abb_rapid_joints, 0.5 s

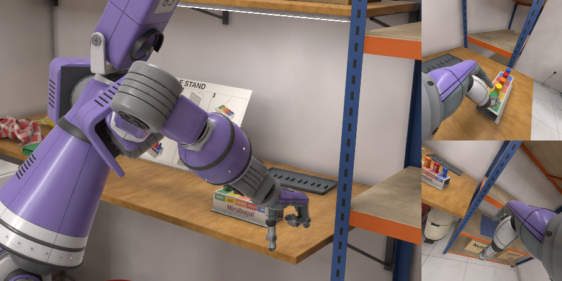R joints 60 123 -66 139 8 -6 86, 354 -352 978, 24 6 -97, 93 26 25, 61, tips 15 -5 125, 15 98 125, 6 44 74, -10 40 66. L joints 112 74 -105 122 100 -22 32, 435 120 962, -20 -66 -72, -96 30 0, 15, tips 15 -26 124, 15 -68 125, 7 -44 73, -10 -40 66. Torso joints 425. Base. Camera -376 -1534 1561, 40 88 -27, 91 -41 2
T_ROB_R: MoveAbsJ [59.6,123.1,-65.7,139.4,8.0,-6.3,85.7], vmax, fine, tool0;
T_ROB_R: g_MoveTo 60.7;
T_ROB_R: Set_thumb [15.0,-4.7,124.5];
T_ROB_R: Set_index [15.0,98.1,125.4];
T_ROB_R: Set_middle [6.3,43.8,74.4];
T_ROB_R: Set_ring [-10.2,40.3,65.6];
T_ROB_L: MoveAbsJ [112.2,73.7,-104.7,122.3,100.4,-21.7,32.1], vmax, fine, tool0;
T_ROB_L: g_MoveTo 15.4;
T_ROB_L: Set_thumb [15.2,-25.8,124.3];
T_ROB_L: Set_index [15.1,-68.0,125.4];
T_ROB_L: Set_middle [6.5,-44.4,72.5];
T_ROB_L: Set_ring [-9.8,-40.0,65.8];
Set_torso [425.4];
Set_base [0.0,0.0,0.0];

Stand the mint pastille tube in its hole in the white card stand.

T_ROB_R: g_MoveTo 60.9;
T_ROB_R: Set_thumb [15.1,-4.8,124.5];
T_ROB_R: Set_index [15.1,97.9,125.4];
T_ROB_R: Set_middle [6.3,43.9,73.8];
T_ROB_R: Set_ring [-10.2,40.2,65.2];
T_ROB_L: MoveAbsJ [115.4,80.0,-95.7,115.8,120.9,-36.4,15.3], vmax, fine, tool0;
T_ROB_L: g_MoveTo 14.9;
T_ROB_L: Set_thumb [15.0,-25.6,124.3];
T_ROB_L: Set_index [15.2,-66.9,125.3];
T_ROB_L: Set_middle [6.6,-43.3,74.1];
T_ROB_L: Set_ring [-9.8,-40.6,65.2];
Set_base [-0.1,0.1,0.0];
